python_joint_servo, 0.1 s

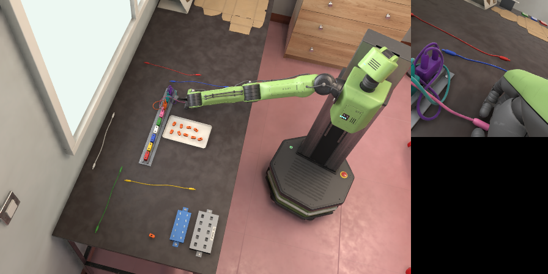R joints 43 58 41 -106 117, 337 -741 -3, 7 -20 -98, -95 -31 0, 9, tips 18 30 106, 18 64 108, 7 44 72, -10 40 65. Torso joints 498. Base. Camera 1432 -121 1669, -49 -22 -84, -51 86 7
arm.servo_j([0.745, 1.006, 0.707, -1.855, 2.048])
arm.gripper.move(0.009)
arm.move_thumb(0.018, 0.030, 0.106)
arm.move_index(0.018, 0.064, 0.108)
arm.move_middle(0.007, 0.044, 0.072)
arm.move_ring(-0.010, 0.040, 0.065)
torso.move(0.498)
base.move(0.000, 0.000, 0.000)

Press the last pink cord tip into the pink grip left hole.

arm.servo_j([0.751, 1.019, 0.739, -1.890, 2.034])
arm.move_thumb(0.018, 0.030, 0.107)
arm.move_middle(0.007, 0.044, 0.074)
